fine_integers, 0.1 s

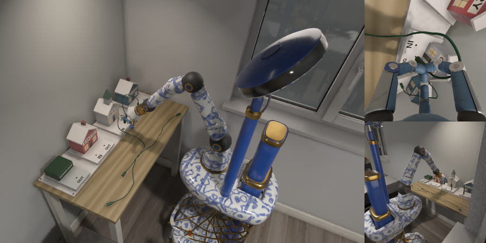R 644 16 136, 68 2 -74, 74 -1 68, 1, tips 0 -7 131, 8 3 133, -9 3 134. Base. Camera -133 962 1277, 29 -67 -68, -88 -47 9
64412,1640,13568,17993,17898,7153,70,0,-727,13069,817,276,13341,-876,266,13350,0,0,0

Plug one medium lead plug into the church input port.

64996,1892,12946,17972,17917,7151,0,0,-63,12650,-786,-423,12042,719,-424,12052,4,-10,-1
